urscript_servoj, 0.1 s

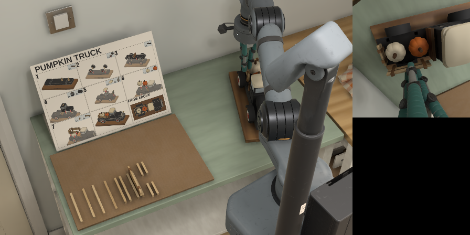R joints 17 13 62 53 -21 76 36, 643 -290 130, 0 0 -100, -100 -4 0, 10. Torso joints 829. Base. Camera -516 731 1519, 58 -36 -73, -55 -83 -2
servoj([0.2952, 0.2205, 1.0778, 0.9303, -0.3723, 1.3325, 0.6346])
rq_move(235)
set_torso([0.829])
set_base([0.000, 0.000, 0.0000])

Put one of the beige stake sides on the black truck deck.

servoj([0.2966, 0.2255, 1.0836, 0.9344, -0.3680, 1.3193, 0.6362])
rq_move(255)
